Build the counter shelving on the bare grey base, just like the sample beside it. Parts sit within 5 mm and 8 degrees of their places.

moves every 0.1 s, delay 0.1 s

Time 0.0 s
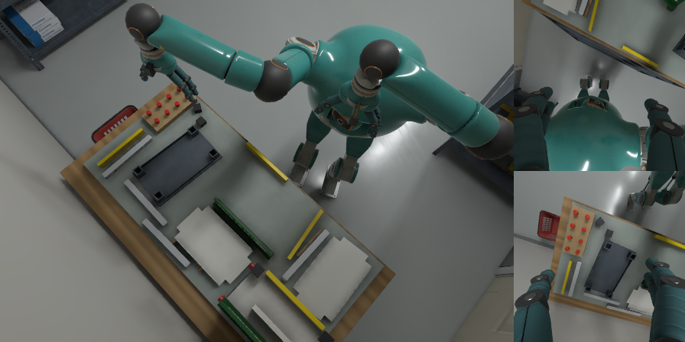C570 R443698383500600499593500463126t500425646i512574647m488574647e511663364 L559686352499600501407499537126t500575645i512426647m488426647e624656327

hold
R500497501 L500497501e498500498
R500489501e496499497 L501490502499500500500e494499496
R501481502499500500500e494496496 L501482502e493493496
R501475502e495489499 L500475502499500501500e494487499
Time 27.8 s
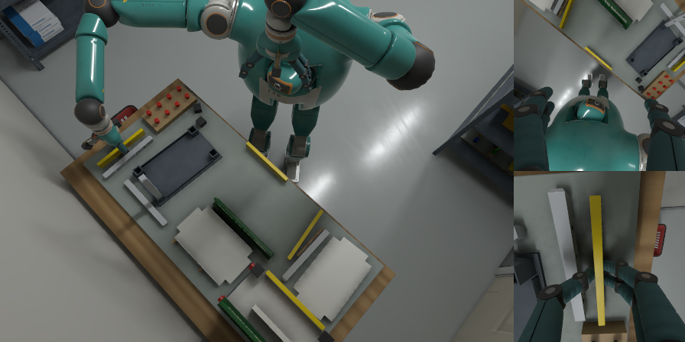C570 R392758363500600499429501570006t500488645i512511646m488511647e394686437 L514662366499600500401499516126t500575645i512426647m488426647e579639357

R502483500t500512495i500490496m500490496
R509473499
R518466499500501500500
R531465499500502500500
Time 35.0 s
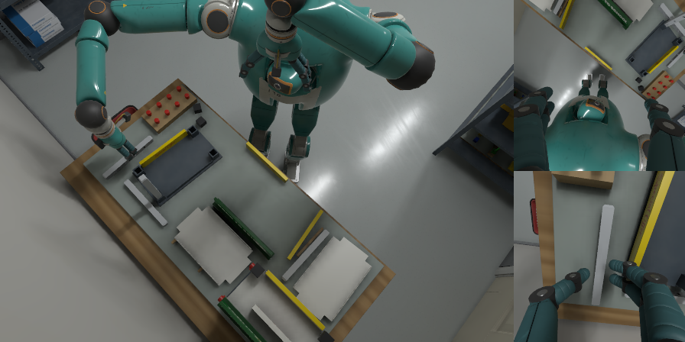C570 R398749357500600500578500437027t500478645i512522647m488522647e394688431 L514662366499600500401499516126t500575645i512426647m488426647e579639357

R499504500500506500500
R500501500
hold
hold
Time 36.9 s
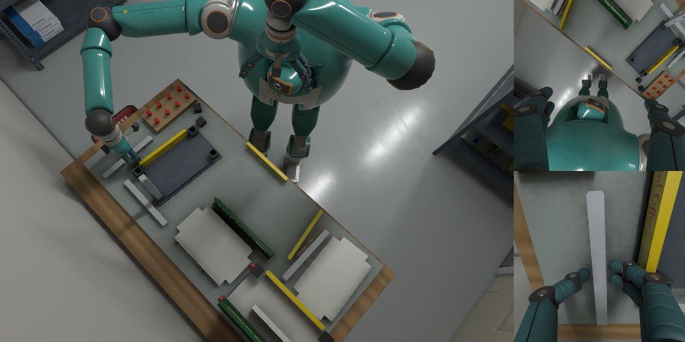C570 R399759356499600500572501431027t500478645i512522647m488522647e394692431 L514662366499600500401499516126t500575645i512426647m488426647e579639357

Rt500508500i500491500m500494500
Rt500510500i500489500
Rt500505500i500494500m500494500
Rt500499500i500499500m500494500
Rt500505498i500495498m500496499
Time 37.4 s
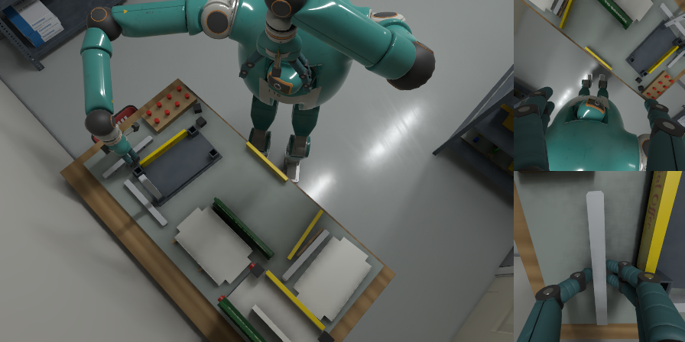C570 R399759356499600500572501431016t500483646i512516648m488516647e394692431 L514662366499600500401499516126t500575645i512426647m488426647e579639357

Rt500516494i500487495m500491496
Rt500524489i500482492m500485493
Rt500524488i500481492m500484493
hold
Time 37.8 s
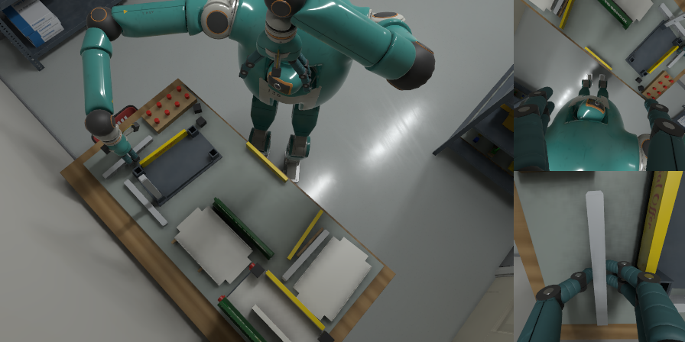C570 R399759356499600500572501431012t500486645i512515647m488515647e394692431 L514662366499600500401499516126t500575645i512426647m488426647e579639357

R501498500t500521489
R501491500t500521490
R500484500499501499500
R500482500499507491500
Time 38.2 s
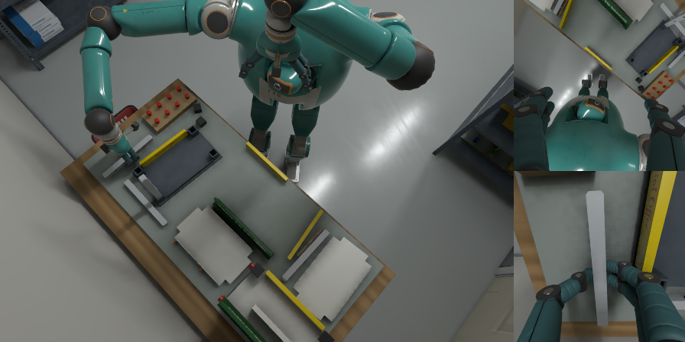C570 R399756356499600499572500430012t500486645i512515647m488515647e394691431 L514662366499600500401499516126t500575645i512426647m488426647e579639357

R501482500500513482500
R502481500500518476500i500482492
R504479500500521472500
R506478500500522470500
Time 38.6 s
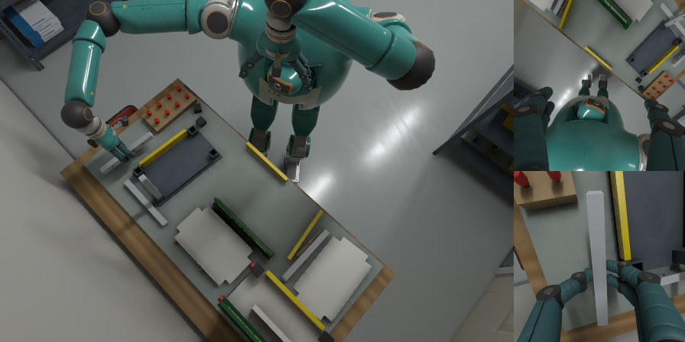C570 R401747356532595495549479415012t500486645i512515647m488515647e394689433 L514662366499600500401499516126t500575645i512426647m488426647e579639357

R507478500499522470500
R508479499499522470500
R508479498500522470500
R508480496500521470500
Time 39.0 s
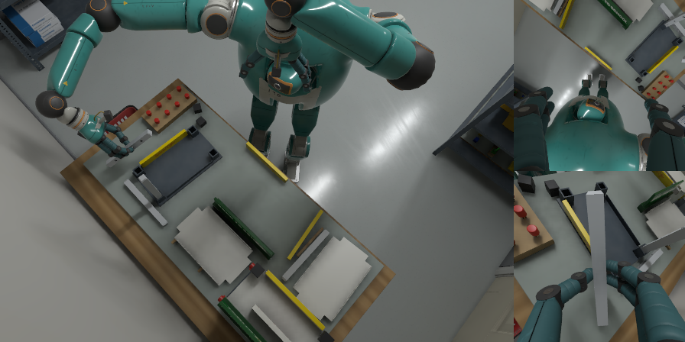C570 R405737355566572478506466406012t500486645i512515647m488515647e394689438 L514662366499600500401499516126t500575645i512426647m488426647e579639357

R507480494499521470500
R507481492499522470500
R506482490500522470500
R506484486500522470500
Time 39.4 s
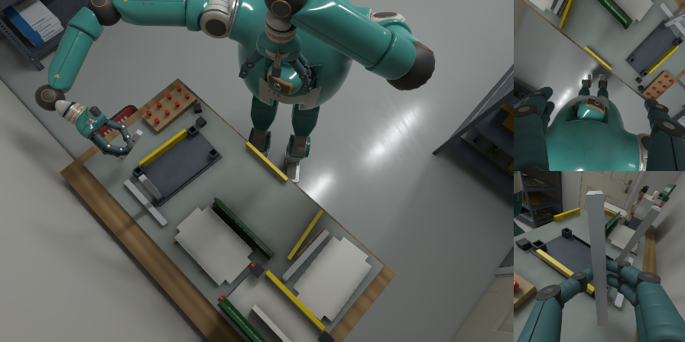C570 R408728351580538453461472412012t500486645i512515647m488515647e394690444 L514662366499600500401499516126t500575645i512426647m488426647e579639357

R505487484499521471500
R503493484499519474500
R501498486499517477500
R500503491499512483500
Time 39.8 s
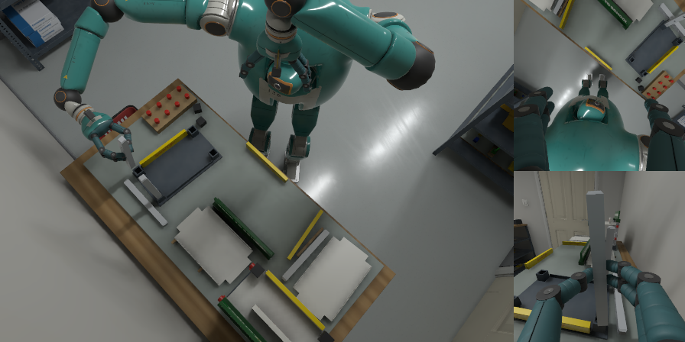C570 R408724344572507430431493428012t500486645i512515647m488515647e394695450 L514662366499600500401499516126t500575645i512426647m488426647e579639357

R500507496500508490500
R501505498500504495500
R501502499
hold
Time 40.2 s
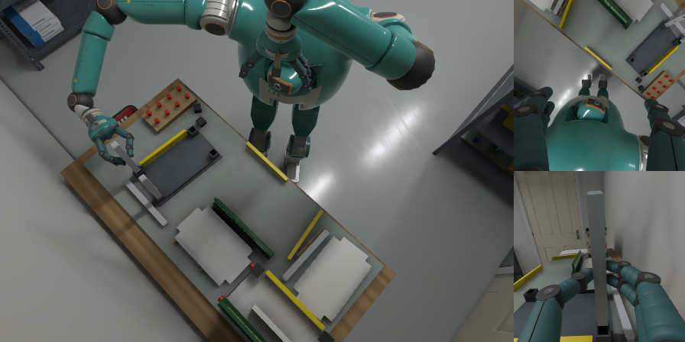C570 R408726343567500425425500433012t500486645i512515647m488515647e394699452 L514662366499600500401499516126t500575645i512426647m488426647e579639357

hold
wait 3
R500500501
R499502502500501500500
R498504502
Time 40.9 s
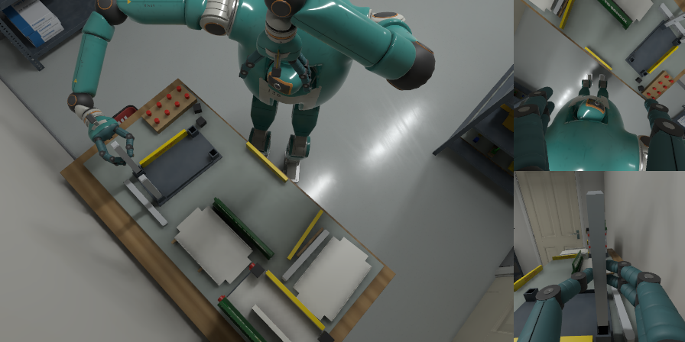C570 R408726343566500425425500434012t500486645i512515647m488515647e394699452 L514662366499600500401499516126t500575645i512426647m488426647e579639357

R498505502500501499500
R499505502
R500505501500501500500
R500505500
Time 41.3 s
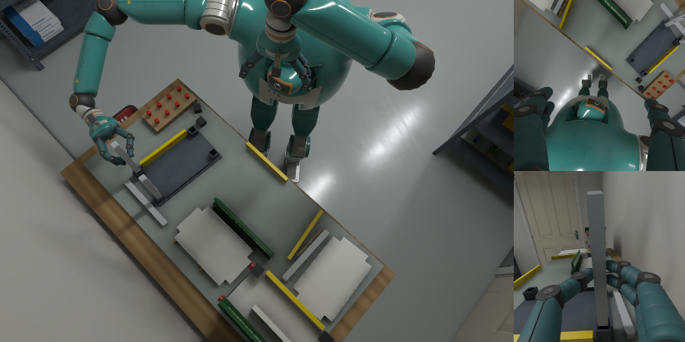C570 R408729344565499424424501435012t500486645i512515647m488515647e394700453 L514662366499600500401499516126t500575645i512426647m488426647e579639357

R500505500
R500505500
R500506500
R500505500
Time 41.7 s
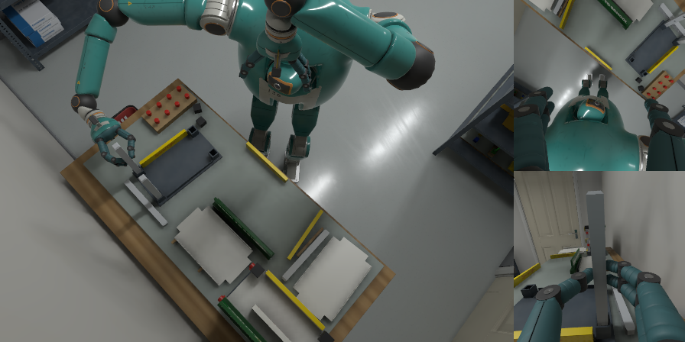C570 R408731344565500424424501435012t500486645i512515647m488515647e394702453 L514662366499600500401499516126t500575645i512426647m488426647e579639357

R500505500
R500505500
R500505500
R500505500
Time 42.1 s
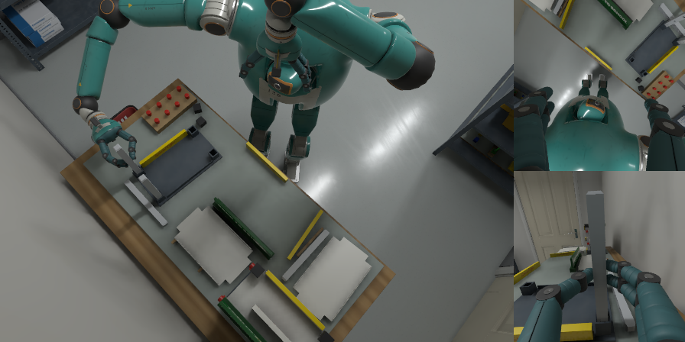C570 R408733344565500424424501435012t500486645i512515647m488515647e395704452 L514662366499600500401499516126t500575645i512426647m488426647e579639357

R500505500
R500505500
R500505500
R500504500
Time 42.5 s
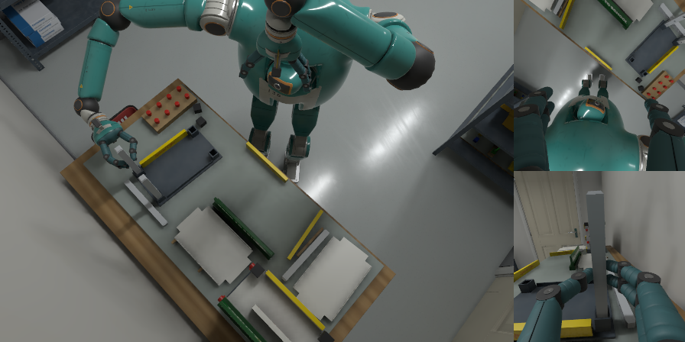C570 R408736344565500424424501435012t500486645i512515647m488515647e395705452 L514662366499600500401499516126t500575645i512426647m488426647e579639357

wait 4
Rt500520491i500482493m500483493
hold
hold
Rt500510496i500491497m500491497
Rt500501500i500499500m500500501
Rt500499500i500501500m500501500
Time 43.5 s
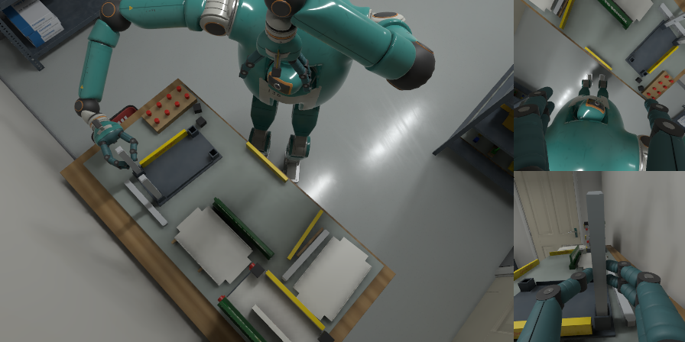C570 R408736344565500424424501435014t500485646i512515647m488516647e395706452 L514662366499600500401499516126t500575645i512426647m488426647e579639357

Rt500498500i500503500m500503500
Rt500497499i500503499m500503499
R500500501t500492499i500508499m500508499
R497501504t500484500i500515500m500515500
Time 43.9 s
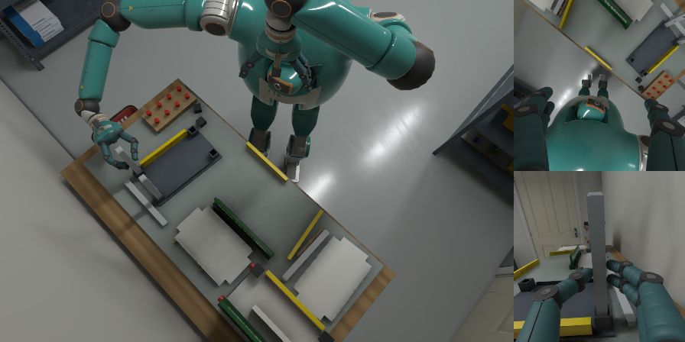C570 R408736344565500424424501435022t500480645i512520647m488520647e395706452 L514662366499600500401499516126t500575645i512426647m488426647e579639357

R493500508t500481500i500519500m500518500
R488500514i500514500
R486500520499499501500e500498508
R492500527497492503500t500497500e501500507
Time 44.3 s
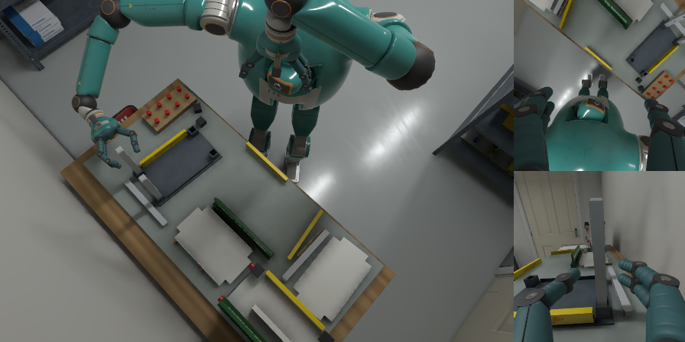C570 R403736350565499424424500435058t500462645i512537647m488536647e395704455 L514662366499600500401499516126t500575645i512426647m488426647e579639357

R503501532496484505500
R522500526494477507500m500501500
R539499517493473509500
R544499509493473509500
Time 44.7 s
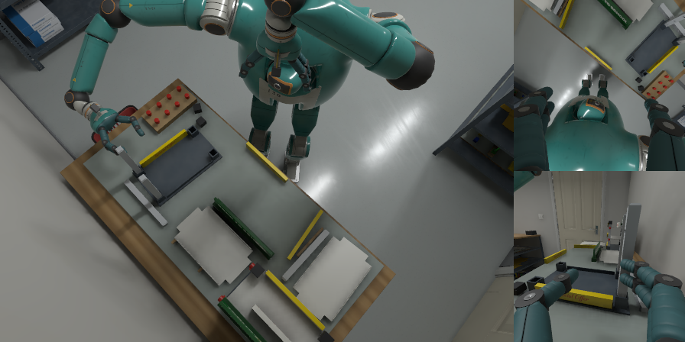C570 R412736361585502448448487415060t500461645i512538647m488538647e395705452 L514662366499600500401499516126t500575645i512426647m488426647e579639357

R541499505493476508500
R533499502495483505500
R524499501497490503500
R513500501499495502500
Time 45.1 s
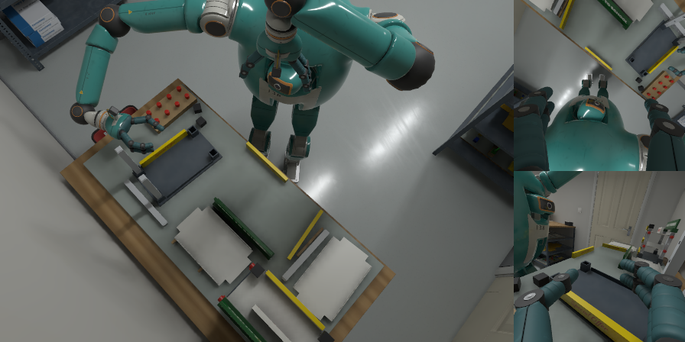C570 R427736363596507471474476406060t500461645i512538647m488538647e394706446 L514662365499600500401499516126t500575645i512426647m488426647e579639357

R504500500
hold
hold
hold
B500500496
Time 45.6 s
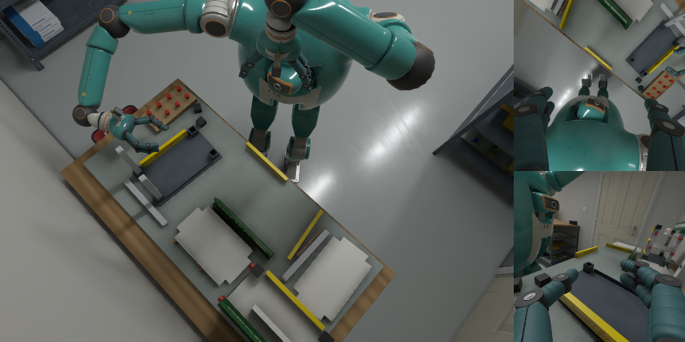C570 R428736363596508473475476406060t500461645i512538647m488538647e394706446 L514662366499600500401499516126t500575645i512426647m488426647e579639357

B500500484
B500500467
B501500452
B501500441
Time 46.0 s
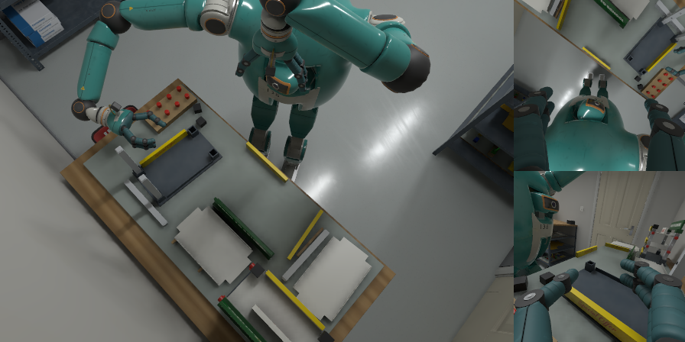C570 R423736370594508467469476408060t500461645i512538647m488538647e395706458 L509662367499600500402499522126t500575645i512426647m488426647e572639354

B501500436
B500500439
B500501447
B500501461
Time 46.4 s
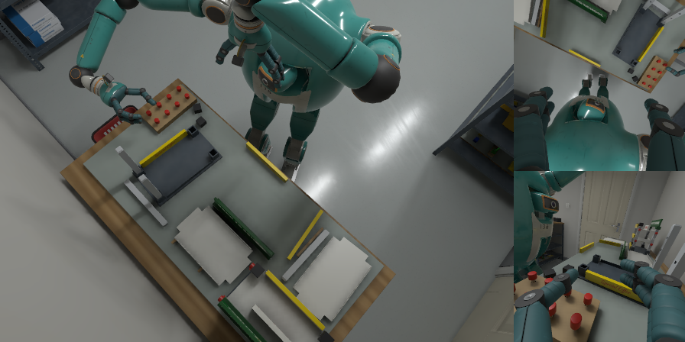C570 R412736392586508450453476415060t500461645i512538647m488538647e401706483 L496662373499600500408499540126t500575645i512426647m488426647e556639348

B501500479
hold
hold
hold
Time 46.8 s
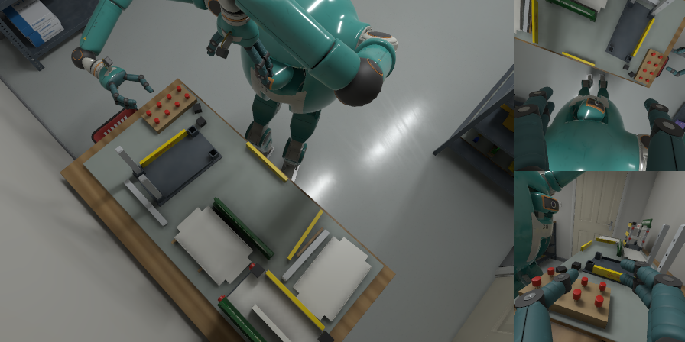C570 R410736398583508445448476418060t500461645i512538647m488538647e403706488 L492662375499600500411499545126t500575645i512426647m488426647e552639347

hold
hold
hold
hold
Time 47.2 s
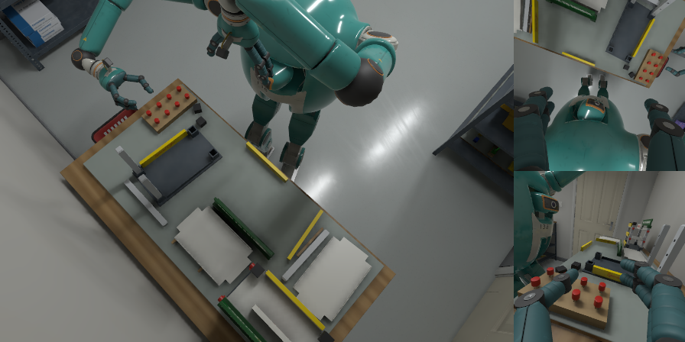C570 R410736398583508445448476418060t500461645i512538647m488538647e403706487 L492662375499600500411499545126t500575645i512426647m488426647e552639347

L504506491500499500500t500495500i500505500m500505500e509499496
L508512481500497499500e519499492
L513519469500495499500t500495500i500505500m500505500e529497490
L516525461500492498500t500496500i500504500m500504500e535495491
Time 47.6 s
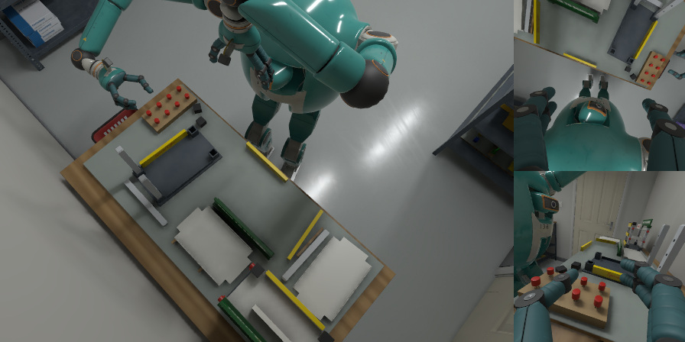C570 R410736398583508445448476418060t500461645i512538647m488538647e403706487 L494665370500600500409500542122t500570646i512431647m488431647e559638345

L519528456500490498500t500499500i500501500m500501500e536496492
L519530454500490498500t500490503i500508502m500508502e531507487
L519530453500490498500t500499500i500501500m500501500e525515484
L519531452500489498500t500491502i500507502m500507502
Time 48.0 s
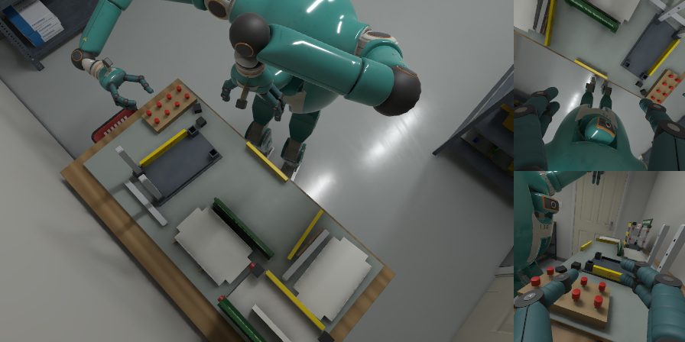C570 R410736398583508445448476418060t500461645i512538647m488538647e403706488 L502678350503600500404503529111t500564647i512436648m488436648e573641339

L519530453500489498500t500503498i500498499m500498499
L519532454500490498500t500498500i500502500m500502500
L518531454500490498500t500505498i500496498m500496498
L518531454499490498500i500497499m500497499
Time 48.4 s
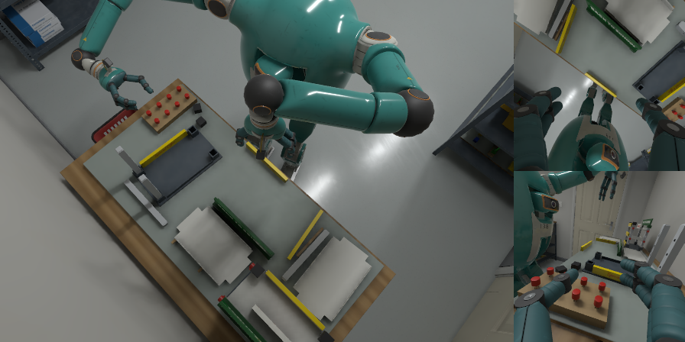C570 R410736398583508445448476418060t500461645i512538647m488538647e403706487 L511691330506600502401505513108t500563647i512438648m488438648e581650333

L518532454499490498500
L518532454500490498500
L518533454500489497500e505516493
L518533454499489497500e502515494
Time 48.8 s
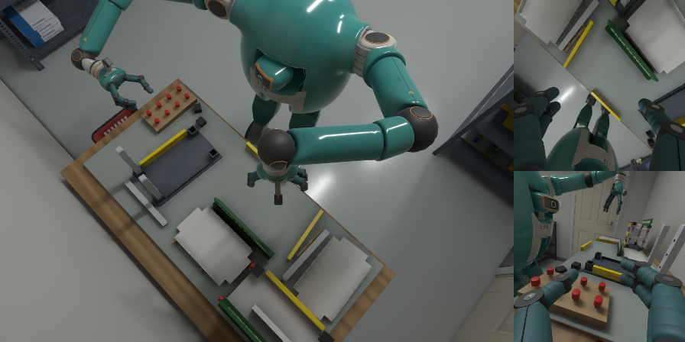C570 R410736398583508445448476418060t500461645i512538647m488538647e403706487 L519705310509600503400509498114t500566645i512435647m488435647e584658329

L518533455499490498500
L518533455499490498500
L517535456500490498500
L517536456500490498500
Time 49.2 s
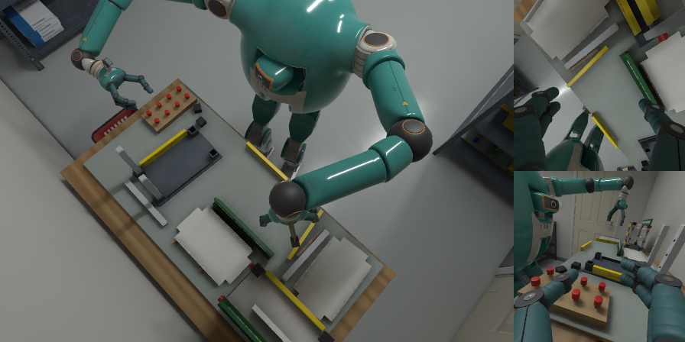C570 R410736398583508445448476418060t500461645i512538647m488538647e403706487 L527720290512599505403513482114t500566645i512435647m488435647e583666326

L517537457499490498500
L516537459499490498500
L513535464499491498500
L510532471499492498500
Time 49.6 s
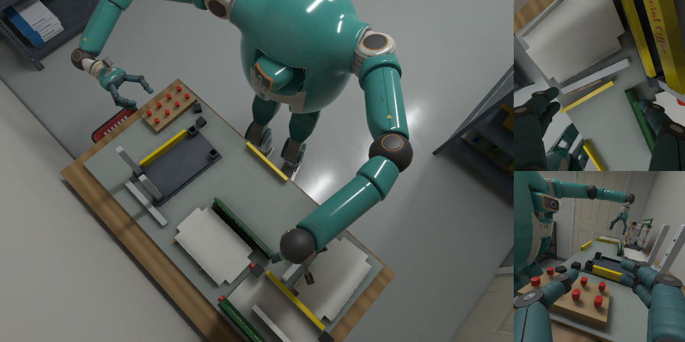C570 R410736398583508445448476418060t500461645i512538647m488538647e403706487 L534736272514599507407516467114t500567645i512435647m488435647e574678324

L507526481499495499500
L504519490
L501510496
hold
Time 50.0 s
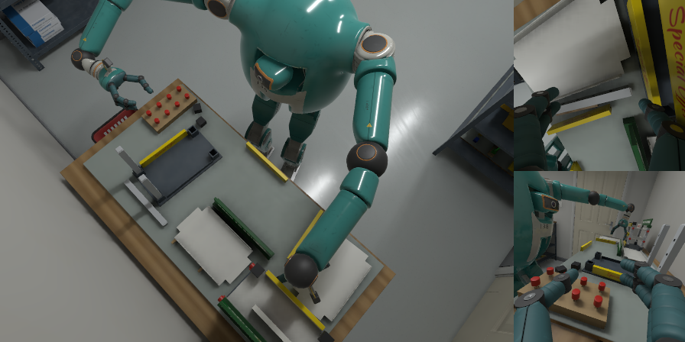C570 R410736398583508445448476418060t500461645i512538647m488538647e403706487 L537746265515599508409517462114t500567645i512435647m488435647e568685324

hold
hold
hold
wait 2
L500504499500499499500
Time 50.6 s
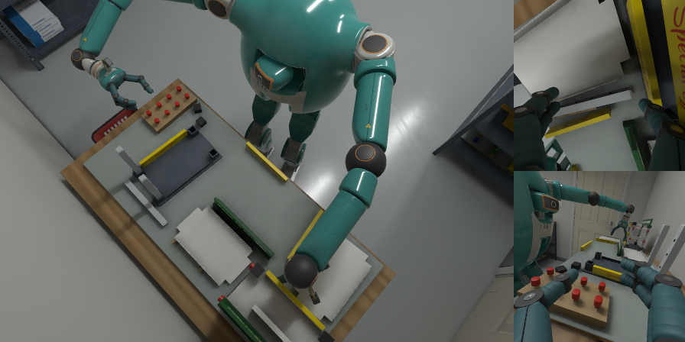C570 R410736398583508445448476418060t500461645i512538647m488538647e403706487 L537747265515599507409517462115t500567645i512435647m488435647e568685324

L501509499
L501513499
L502514498499499500500
L502514499
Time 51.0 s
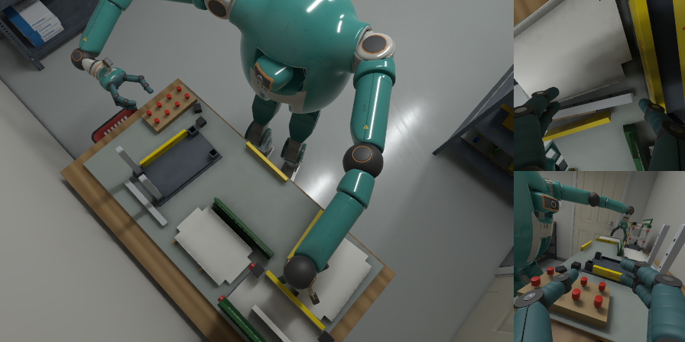C570 R410736398583508445448476418060t500461645i512538647m488538647e403706487 L537751264516598507410517461115t500567645i512435647m488435647e567688324

L501512500
L500509500
L500507500
L502504502
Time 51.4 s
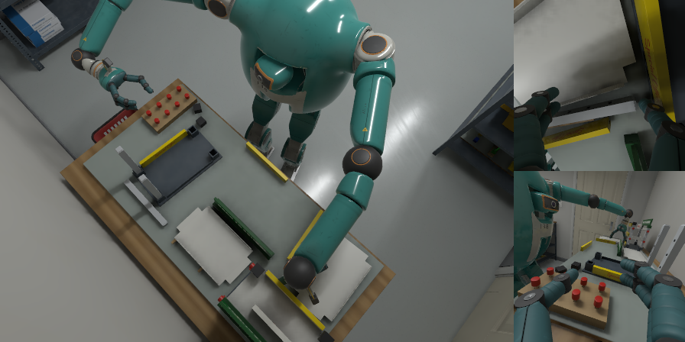C570 R410736398583508445448476418060t500461645i512538647m488538647e403706487 L538755264516599507410517460115t500567645i512435647m488435647e567690324

L505502505
L508500507
L510500510
L510500511
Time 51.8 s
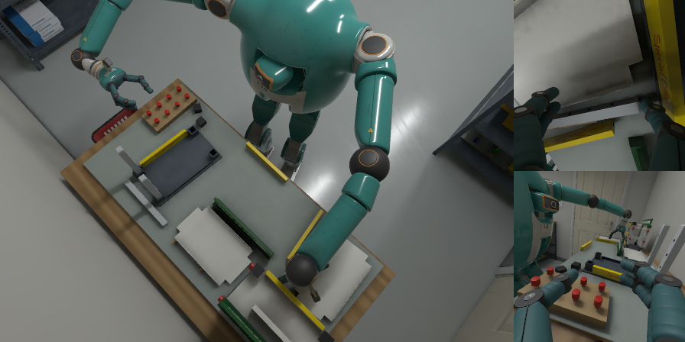C570 R410736398583508445448476418060t500461645i512538647m488538647e403706487 L540756266516599506410517460116t500568645i512435647m488435647e575687322

L510500511
L509500510t500498501
L510500510
L510500510
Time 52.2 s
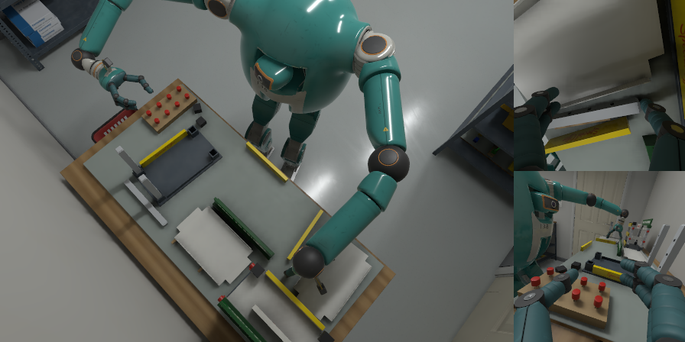C570 R410736398583508445448476418060t500461645i512538647m488538647e403706487 L544756271516599506410517460115t500567645i512435647m488435647e584685322

L510500511
L510500511
L510500510t500498500
L509500510e513492502
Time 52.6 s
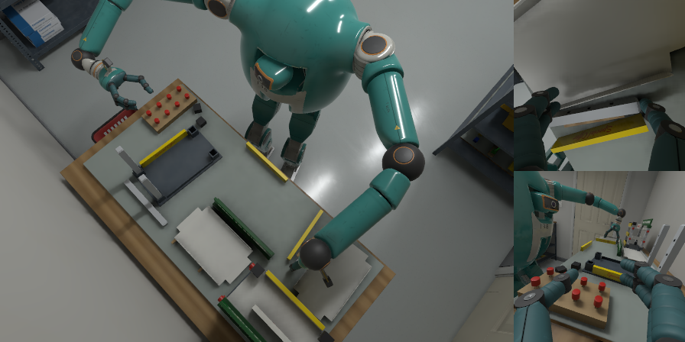C570 R410736398583508445448476418060t500461645i512538647m488538647e403706487 L549756275516599506410517460115t500567646i512435647m488435647e592683323

L509500510
L510499511
L510499510
L509500509
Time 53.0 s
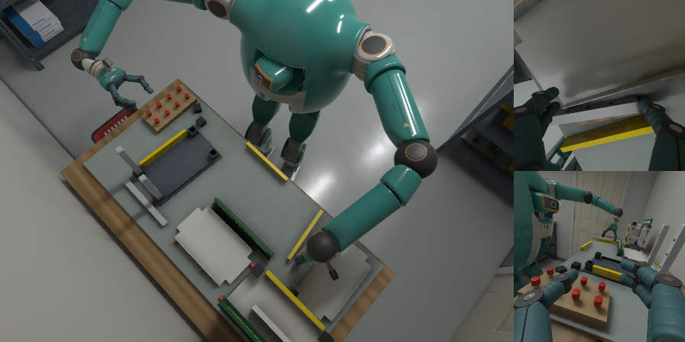C570 R410736398583508445448476418060t500461645i512538647m488538647e403706487 L553756279516599506410517460114t500566645i512435647m488435647e598680324

L508500509
L507500508
L505500505
L503498502t500500501
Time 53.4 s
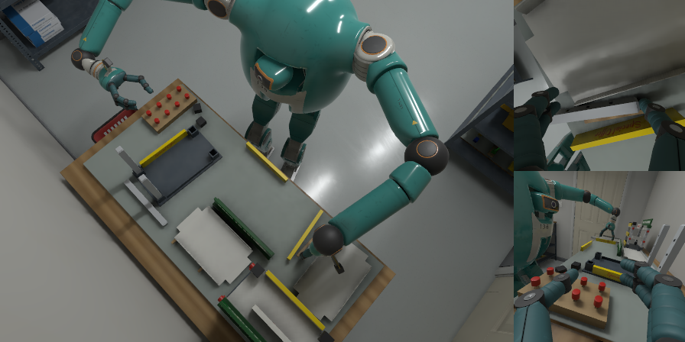C570 R410736398583508445448476418060t500461645i512538647m488538647e403706487 L556756283516599506410517460114t500566645i512435647m488435647e602679325

L500495500
L499490499
L499487499t500500499
L500485500
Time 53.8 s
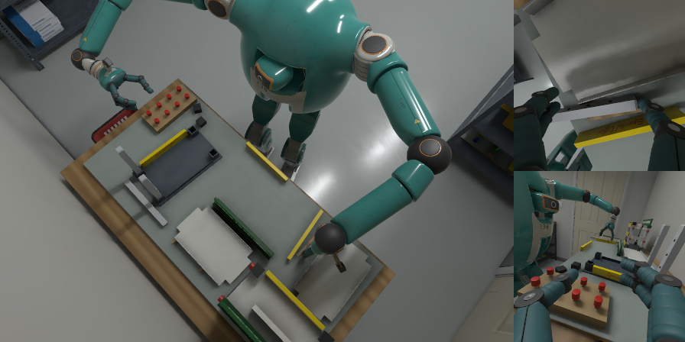C570 R410736398583508445448476418060t500461645i512538647m488538647e403706487 L556753283516599506410517460114t500566646i512435647m488435647e603677325

L500485500
L500486500
L500489500
L500494500
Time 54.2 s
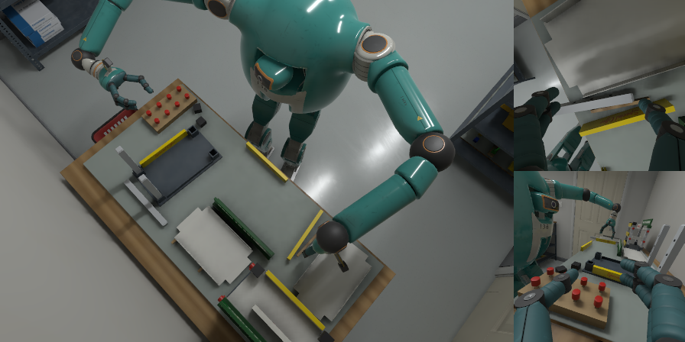C570 R410736398583508445448476418060t500461645i512538647m488538647e403706487 L556747283516599506410517460114t500566645i512435647m488435647e603675326

hold
hold
hold
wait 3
L500498501499494500500t500491501i500508500m500508500
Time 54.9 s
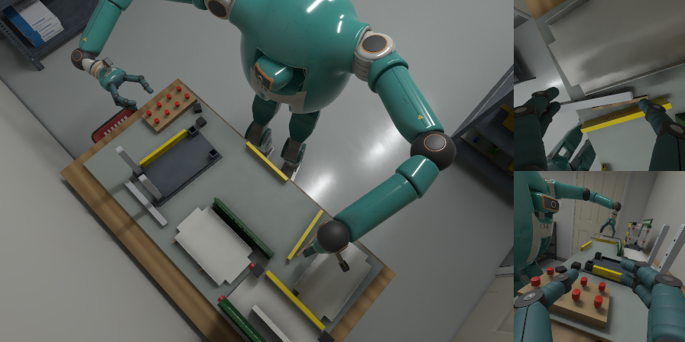C570 R410736398583508445448476418060t500461645i512538647m488538647e403706487 L556746283516599506410517460114t500566645i512435647m488435647e603675326

L501496503499487500500t500488501i500511500m500511500
L503495505498479500500t500489500i500511500m500511500
L505496508497472501500i500511500m500511500
L506498510497468501500t500496500i500511500m500511500
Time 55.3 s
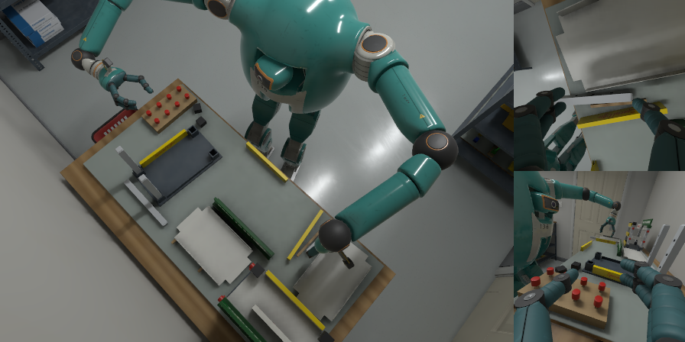C570 R410736398583508445448476418060t500461645i512538647m488538647e403706487 L557745285514599507422516439091t500555646i512446647m488446647e606673327

L506500511497466501500t500496500i500511500m500511500
L507501511497465501500t500494500i500511500m500511500e515493507
L507502511497465501500t500492500i500512500m500512500
L506502512496466501500t500491500i500512500m500512500
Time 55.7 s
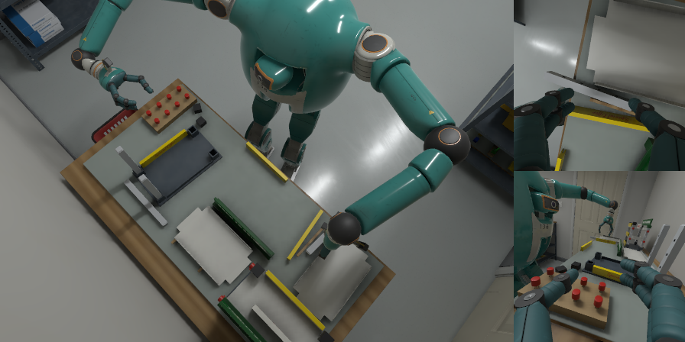C570 R410736398583508445448476418060t500461645i512538647m488538647e403706487 L560745289508599508461511408072t500549646i512459647m488459647e613671330

L506503511496466501500t500491500i500512500m500512500
L507504511497466501500t500491500i500512500m500512500
L507505511497465501500t500489500i500506500m500506500
L506505511497465501500t500488500i500506500m500506500
